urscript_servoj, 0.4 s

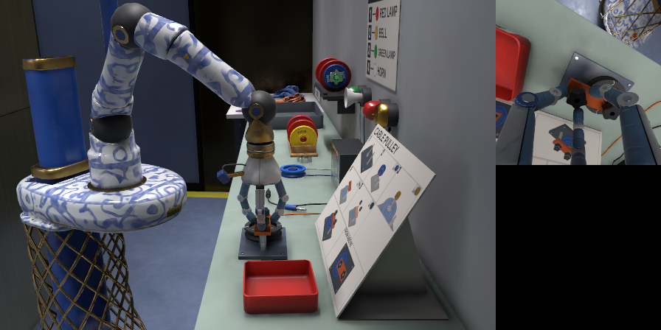R joints 30 38 37 100 -28 52 -96, 536 -19 933, 0 1 -100, -42 91 1, 39, tips 0 -27 147, 24 14 146, -23 14 147. Torso joints 554. Base. Camera 1038 -883 1345, -51 82 -27, 85 52 -3
servoj([0.5253, 0.6715, 0.6541, 1.7408, -0.4931, 0.8997, -1.6723])
rq_move(186)
set_thumb([0.000, -0.027, 0.147])
set_index([0.024, 0.014, 0.146])
set_middle([-0.023, 0.014, 0.147])
set_torso([0.554])
set_base([0.000, 0.000, 0.0000])

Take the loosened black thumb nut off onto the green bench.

servoj([0.3643, 0.6172, 0.4273, 1.7341, -0.3110, 0.8658, -0.8825])
set_middle([-0.024, 0.014, 0.146])
set_base([0.000, 0.000, -0.0002])
